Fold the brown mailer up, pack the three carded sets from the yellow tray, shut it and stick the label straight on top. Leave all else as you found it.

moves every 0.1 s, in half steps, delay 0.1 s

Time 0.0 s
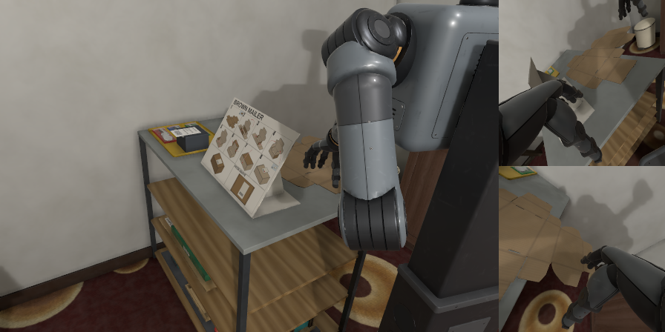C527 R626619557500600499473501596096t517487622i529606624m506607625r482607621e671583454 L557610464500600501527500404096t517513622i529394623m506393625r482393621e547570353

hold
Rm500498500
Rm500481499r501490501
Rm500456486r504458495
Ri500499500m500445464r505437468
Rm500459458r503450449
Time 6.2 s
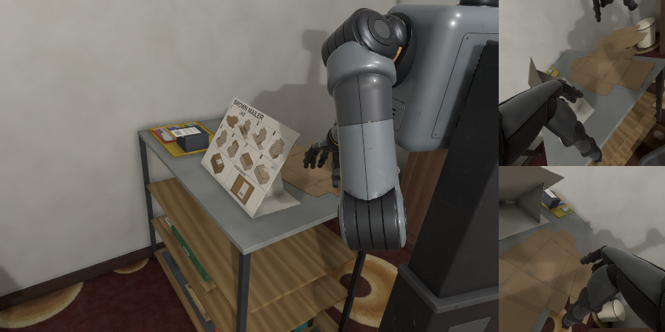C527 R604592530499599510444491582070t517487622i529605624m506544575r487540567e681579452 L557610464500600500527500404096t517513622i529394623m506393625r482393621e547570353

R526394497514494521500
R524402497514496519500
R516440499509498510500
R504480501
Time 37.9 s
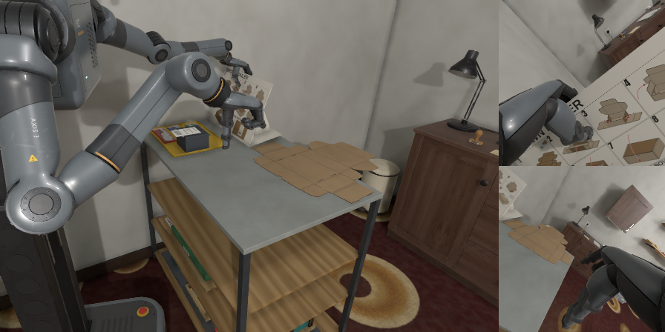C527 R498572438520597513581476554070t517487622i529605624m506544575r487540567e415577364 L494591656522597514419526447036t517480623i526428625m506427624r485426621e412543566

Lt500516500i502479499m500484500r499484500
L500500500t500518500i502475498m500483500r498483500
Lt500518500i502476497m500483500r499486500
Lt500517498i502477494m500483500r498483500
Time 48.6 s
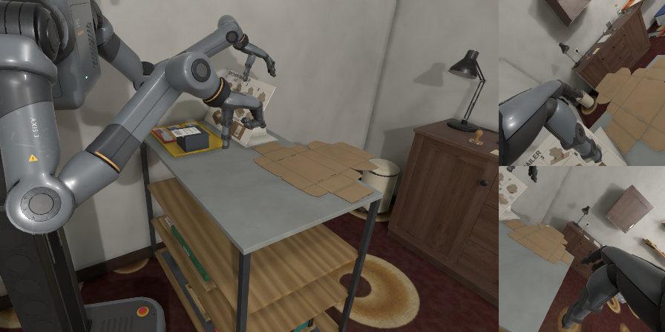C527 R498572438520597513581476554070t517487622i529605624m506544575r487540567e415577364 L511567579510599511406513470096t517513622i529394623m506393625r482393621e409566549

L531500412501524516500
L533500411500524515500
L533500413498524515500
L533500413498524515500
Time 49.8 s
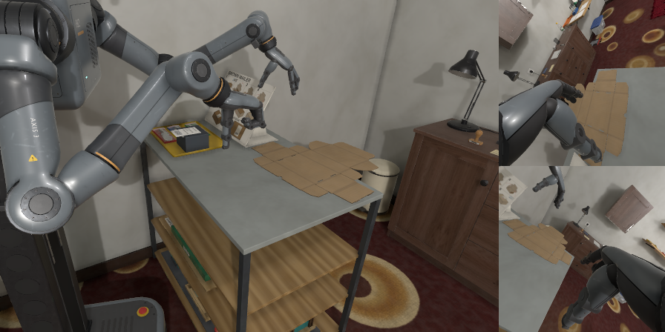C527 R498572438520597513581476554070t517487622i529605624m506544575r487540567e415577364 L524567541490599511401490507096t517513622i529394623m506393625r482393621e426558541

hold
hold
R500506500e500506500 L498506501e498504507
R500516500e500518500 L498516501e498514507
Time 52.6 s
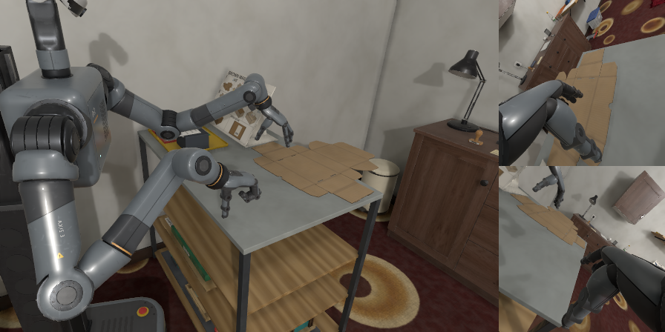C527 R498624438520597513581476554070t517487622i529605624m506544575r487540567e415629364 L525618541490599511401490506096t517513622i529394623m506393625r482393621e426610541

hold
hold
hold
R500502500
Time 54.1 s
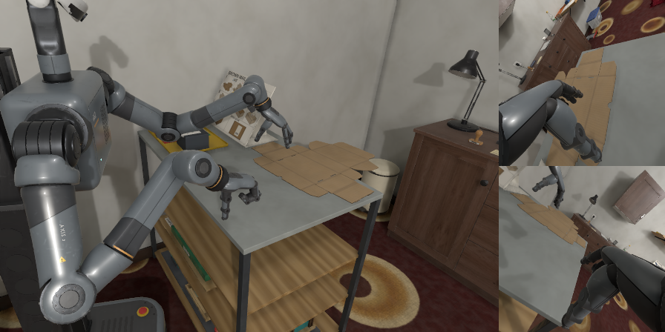C527 R498624438520597513581476554070t517487622i529605624m506544575r487540567e415629364 L524618541490599511401490506096t517513622i529394623m506405624r483399622e426610541

Lm500540456r504553451
Lm500518469r501526456
Lr500506476
Lm500502493r500502492
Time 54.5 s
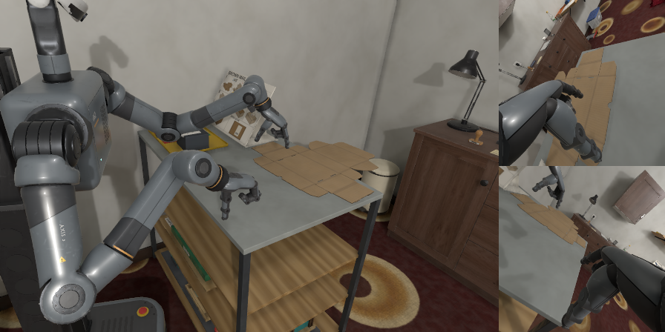C527 R498624438520597513581476554070t517487622i529605624m506544575r487540567e415629364 L524618541490599511401490506071t517513622i529395624m506455581r487460574e426610541

Lr500500495
Lr500499496
hold
hold
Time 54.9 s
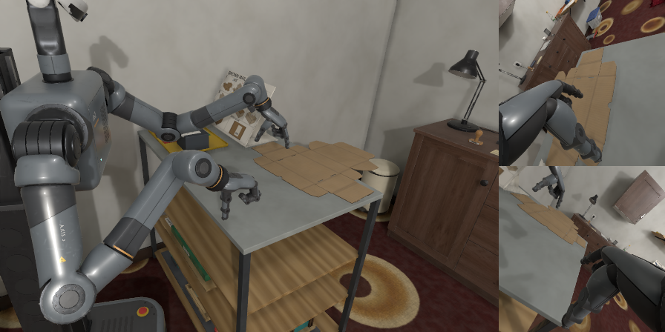C527 R498624438520597513581476554070t517487622i529605624m506544575r487540567e415629364 L524618541490599511401490506070t517512622i529395624m506456575r487460567e426610541

L527514521
L554528543
L562538549
L558542543
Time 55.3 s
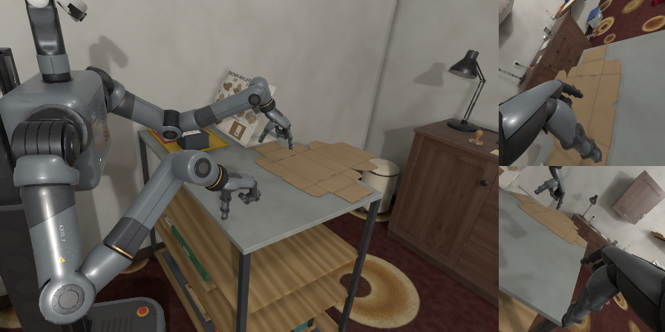C527 R498624438520597513581476554070t517487622i529605624m506544575r487540567e415629364 L532622546490599511401489506070t517512622i529395624m506456575r487460567e431604541

L540548532
L524556518
L510562507
L502560501
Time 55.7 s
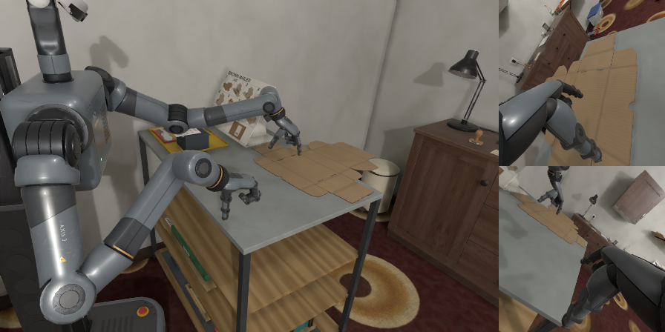C527 R498624438520597513581476554070t517487622i529605624m506544575r487540567e415629364 L540634552490599511401489507070t517512622i529395623m506456575r487460567e434601539

L498538501500500500500
L500512500
L500500500
hold
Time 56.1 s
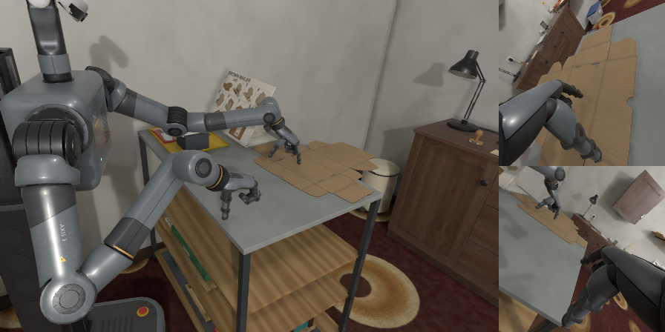C527 R498624438520597513581476554070t517487622i529605624m506544575r487540567e415629364 L540641552490599511401489507070t517512622i529395623m506456575r487460567e434603538

hold
hold
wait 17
L499516498
L498530499
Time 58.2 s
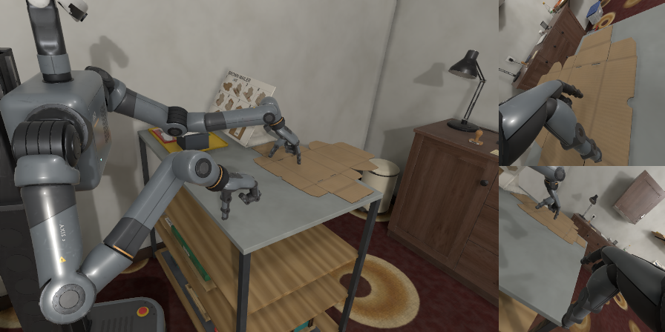C527 R498624438520597513581476554070t517487622i529605624m506544575r487540567e415629364 L540642552490599511401489507070t517512622i529395623m506456575r487460567e433603538

L498534499
L499528498
L500524500
L498528501i500499500
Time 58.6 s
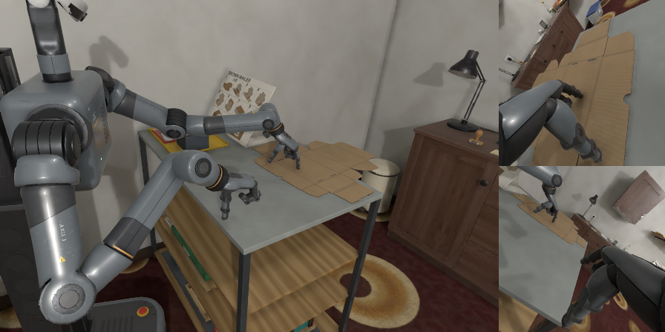C527 R498624438520597513581476554070t517487622i529605624m506544575r487540567e415629364 L540646552491599511401491507070t517512622i529396624m506456575r487460567e433604537

L498530501
R504504501 L500528500
L502526499
R506502500 Li500498499
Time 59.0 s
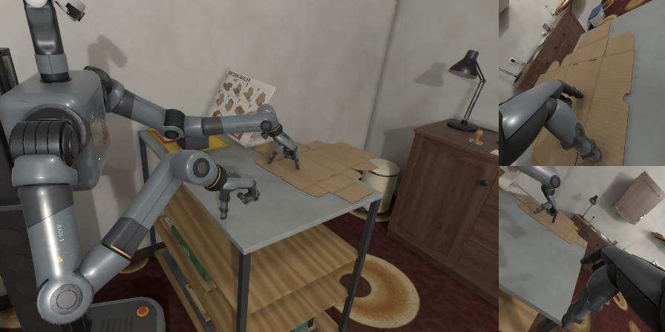C527 R497624438520597513581476554070t517487622i529605624m506544575r487540567e415629364 L540647552494599511400493507070t517512622i529396624m506456575r487460567e432605537

hold
hold
Li500497499
L499526496i500496498
L495526483
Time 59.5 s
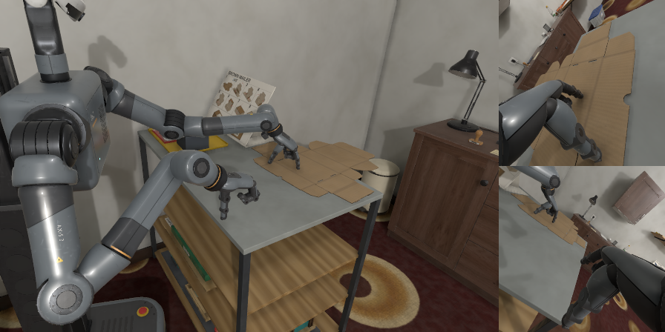C527 R497624438520597513581476554070t517487622i529605624m506544575r487540567e415629364 L540647552494599510400494506070t517512622i529396624m506456575r487460567e432606537

L489526470i500498499
L481524462501502510500i500502501
L471522458i499508503
L462520455i498513504
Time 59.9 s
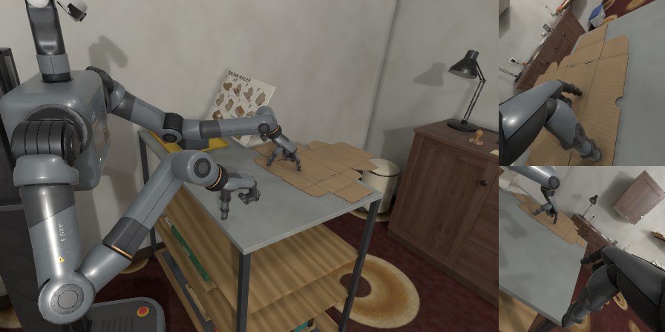C527 R498624438520597513581476554070t517487622i529605624m506544575r487540567e415629364 L538648547494599511400494506074t517512622i530387620m506456575r487460567e428611537

L454518455i498517506
L450518456i498519506
L450520458i498521506
R503502503 L450522458
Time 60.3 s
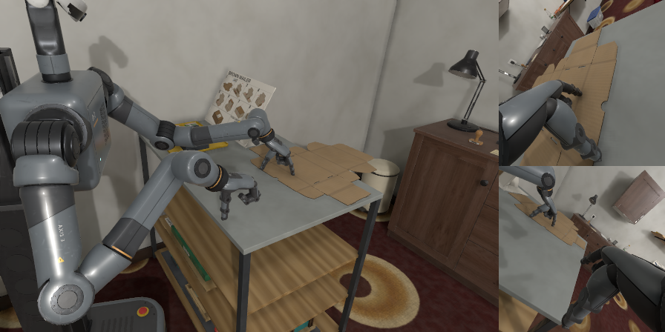C527 R498624438520597513581476553070t517487622i529605624m506544575r487540567e415629364 L529647537495599511400494506072t517512622i529392622m506456575r487460567e420619536

L450522458
L450524458
R502500499 L450524456
L450524456
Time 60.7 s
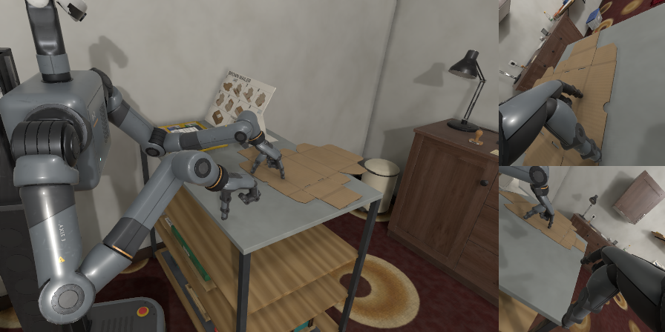C527 R498624438520597513581476554070t517487622i529605624m506544575r487540567e415629364 L520647529495599511400495506070t517512622i529395624m506456575r487460567e412625534

L452524456
L453524460
R502502501 L453524461
L457524467
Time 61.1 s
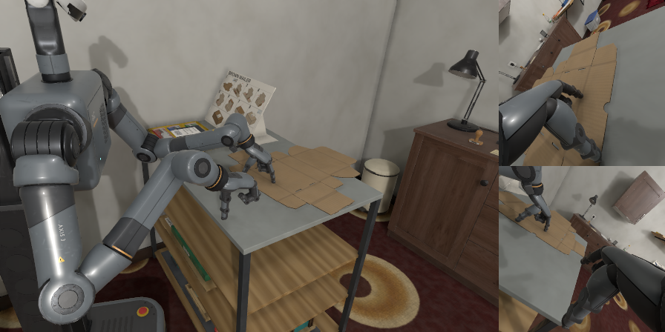C527 R498624438520597513581476554070t517487622i529605624m506544575r487540567e415629364 L510647520495599510400495506070t517512622i529396624m506456575r487460567e405630532

L463524473
L477524484
hold
hold
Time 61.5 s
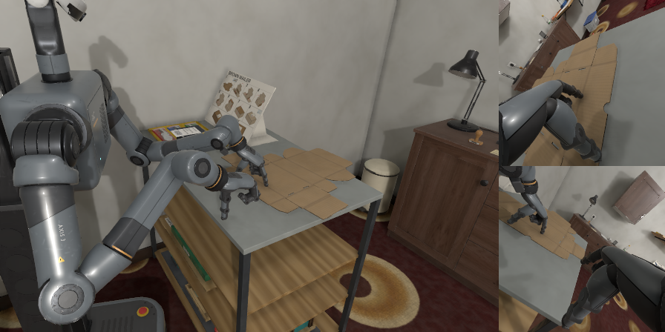C527 R498624438520597513581476554070t517487622i529605624m506544575r487540567e415629364 L505647516495599510400495506070t517512622i529396624m506456575r487460567e402631531

hold
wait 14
R527502536494488502500t500502501i500498501 L494512500
R550504573488478503500t500507502i499493501 L494500500
R560506587487474506500t500511502i499489501 L500490500
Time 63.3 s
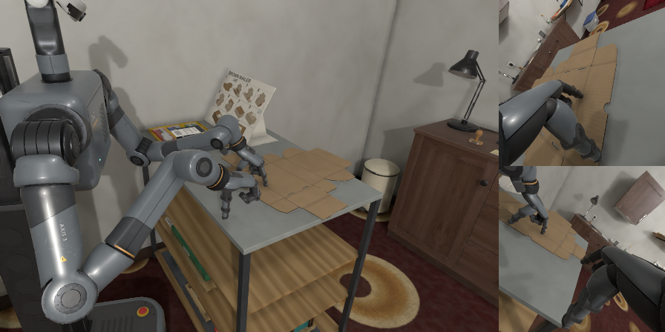C527 R501624443519598511578478559069t517488622i529604624m506544575r487540567e426628367 L505647516494599510400493506068t517512622i528400625m506456575r487460567e403631531

R559504587487474506500t500513501i499488500 L504480507
R556500586488474503500i499489500 L523462531501506504500
R554500586488474503500i499489500 L546450558501512502500i501490498
R557504588488474503500i499488500 L560450570500514500500i501486497
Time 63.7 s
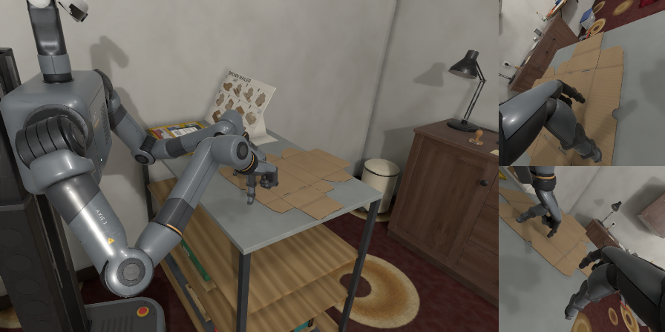C527 R514625462513599505565488575047t517503626i527588625m506544575r487540567e447621380 L508640520491599511401490510063t517513622i528409627m506456575r487460567e410626534

R559506587488474503500t500503498i499489500 L563452573500514500500i501488497
R557504588488474503500t500509499i499488500 L560450572500514500500
R555502588488474503500t500511500i500495500 L557454567500514500500
R554504586488474503500t500511500i500494500 L545470554500512500500i500499500
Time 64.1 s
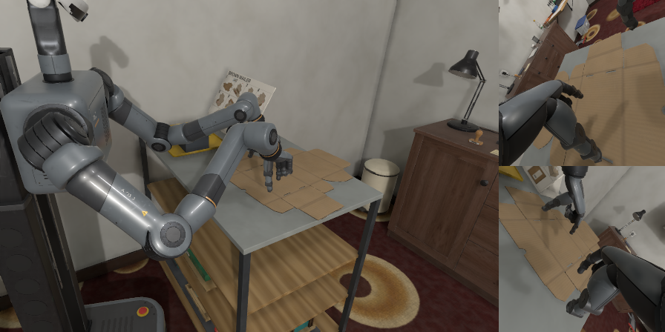C527 R527626481509600497550498587033t517509623i526573625m506544575r487540567e462609398 L522630536491599512403489521070t517513622i529396624m506456575r487460567e423614540

R556506586488474503500t500510500 L532490539499508498500
R550508579488474503500t500509500 L519508524
R544512573488476503500t500502500i500494499e521414600 L508518512
R535522555492482500500t501514497i499483495m500500497r500500498e509426583 L504534505
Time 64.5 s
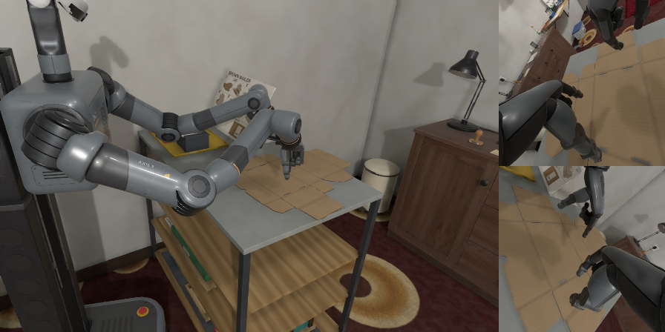C527 R538627498506599489532509595019t517521624i526569625m506544575r487540567e470591420 L528629544492599512404489525070t517512622i529395624m506456575r487460567e426610541

R523534535t500503500i500501500m500501500r500500499 L501558502
R512552519t500508499i500497499m500500499 L499554498
R504566507t499496501i501510502m500500502r500500501 L499526498
R502552499
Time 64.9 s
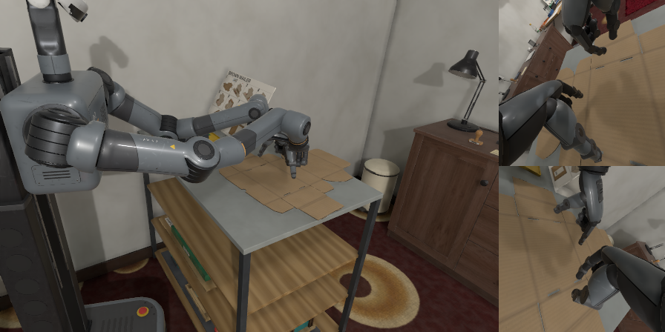C527 R543636505507599487526511596009t517528623i525563624m506544574r487540566e468587430 L529638544492599512404490525070t517512622i529395624m506456575r487460567e424613540

R500524500500498500500m500500501
hold
R498500501
hold
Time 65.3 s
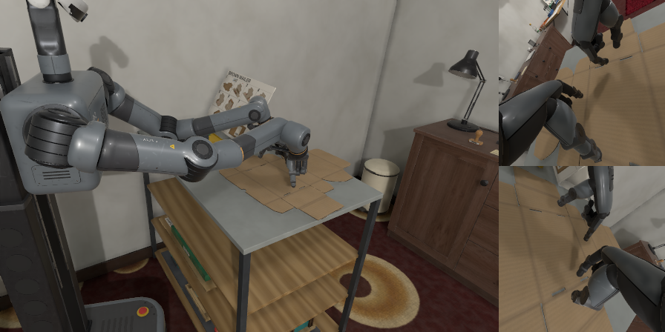C527 R543641505507599487525511596016t517524623i526569625m506544575r487540566e467587431 L529638544493599512404490525070t517512622i529395624m506456575r487460567e424613540

hold
hold
hold
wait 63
R489514499 L493514492
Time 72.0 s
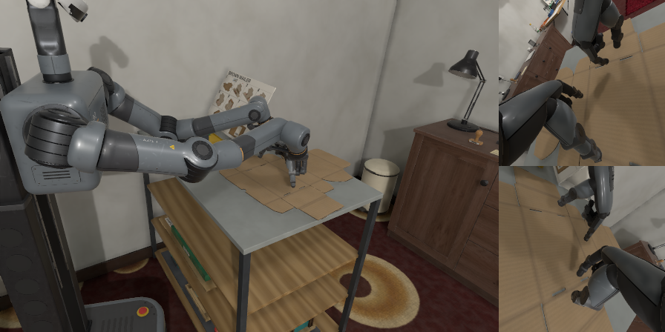C527 R543641505507599487525511596016t517524623i526569625m506544575r487540566e467587431 L529638544493599512404490525070t517512622i529395624m506456575r487460567e424613540

R481528499 L486530487
R484532496 L486534487
R491526498 L491530492500502500500
R496526499 L497530497
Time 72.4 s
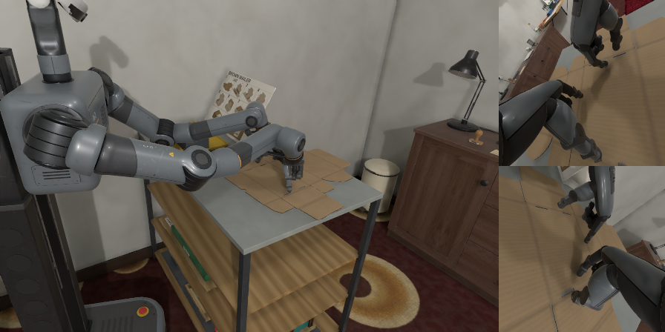C527 R540648505507599487526511596016t517524623i526569625m506544575r487540566e467592428 L526645542493599512404490526070t517512622i529395624m506456575r487460567e421616539

R498526501 L500526500
R499524496 L498518501
Ri500502501 L500516500
R499524496
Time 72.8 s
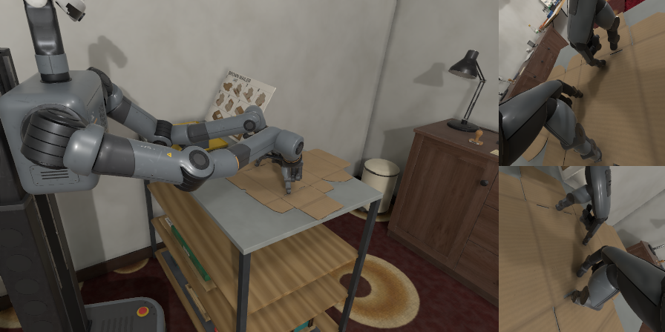C527 R539648505508599488526509596015t517524623i525567624m506544575r487540566e466592429 L526647542495599512404492526071t517512622i529394623m506456575r487460567e420617539

Ri500503502
Ri500504502 L500514500502500506500
Ri500505502 L502514499
hold
R498524494i500506502
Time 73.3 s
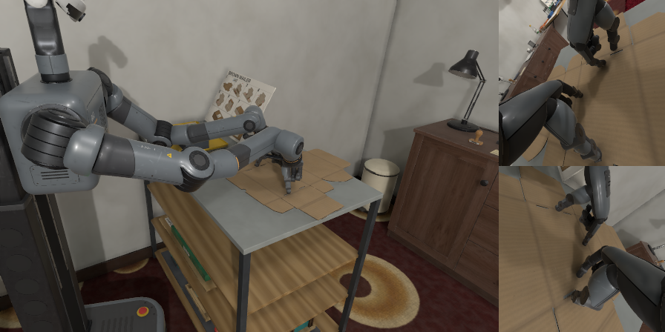C527 R539648505508599489526509596015t517524623i525566624m506544575r487540566e466593429 L526647542495599512404492526071t517512622i529394624m506456575r487460567e420617539

Li500501500
Ri500507502
hold
Ri500507501 L501516502
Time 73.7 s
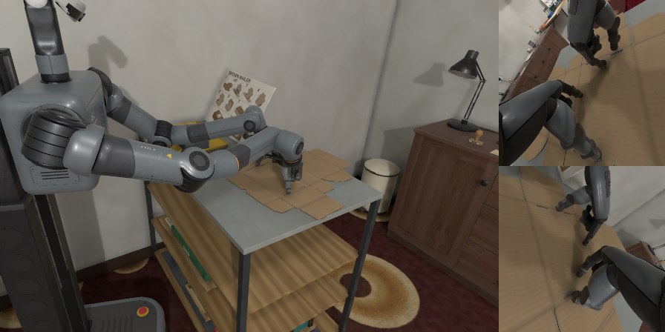C527 R539648505508599489526509596015t517524623i525567625m506544575r487540566e466593428 L526647541495599512404492526071t517512622i529394623m506456575r487460567e420617539

Ri501508501 Li500502501
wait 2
Ri501508502
hold
Li500502501
Ri501509501
hold
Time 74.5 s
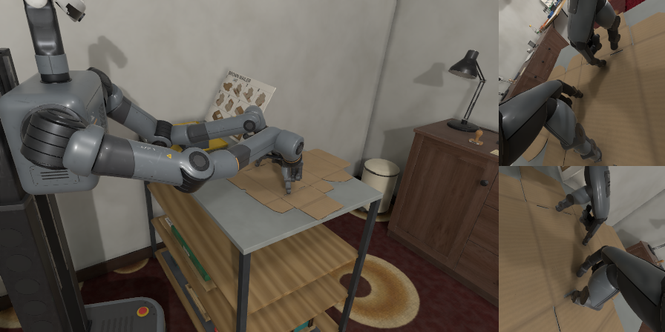C527 R539648505508599489526509596016t517523623i525568625m506544575r487540566e466593428 L526647541495599512404492526070t517512622i529395624m506456575r487460567e420617539

Li500502501
Ri501509502
hold
hold
hold
hold
Ri501510502
Li500503501
hold
hold
hold
hold
Ri501511502
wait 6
Li499504501
Ri501512501
hold
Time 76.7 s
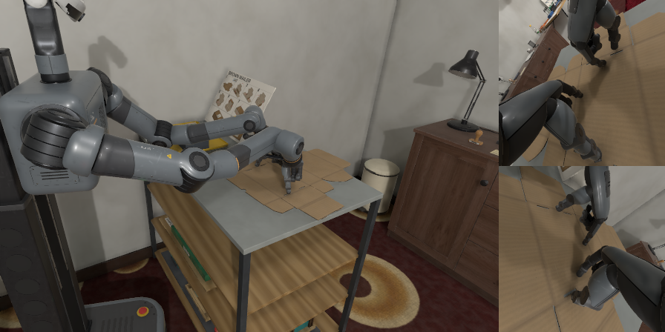C527 R539648505508599489526509596016t517523623i525569625m506544575r487540566e466593428 L526647541495599512404492526071t517512622i529394623m506456575r487460567e420617539

hold
hold
Li499505501
Li499507502
Li499508502
Li499509502
Li499511503
Li499512503
Ri501512502 Li498513503
Li498514503
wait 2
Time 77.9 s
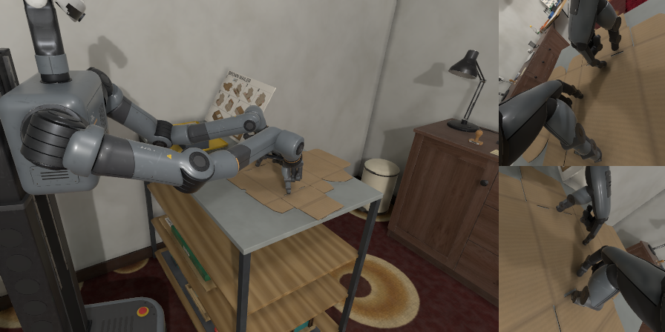C527 R539648505508599489526509596016t517523623i526569625m506544575r487540566e466593428 L527646541495599512404492526068t517512622i529399625m506456575r487460567e420617539

Li499512503
Ri501511502
hold
hold
hold
hold
hold
hold
hold
hold
Ri501512502
hold
hold
hold
hold
hold
Ri501512501
hold
hold
R500526500
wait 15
Ri501513501
hold
Ri501513502
hold
